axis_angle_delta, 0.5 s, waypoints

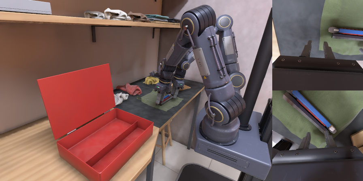R 377 -119 49, 16 -2 -99, 65 -75 12, 42. L 397 63 69, 16 -2 -99, -10 -99 1, 34. Base. Camera 57 845 471, 51 -77 -38, -83 -56 2

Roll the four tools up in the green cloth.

right position: -1.8 -2.1 -0.1; rotation: 0.18 -0.23 -0.96 21.4
left position: -1.9 -1.3 -1.1; rotation: -0.09 -1.00 -0.04 5.1
base: 0.0 0.0 0.0
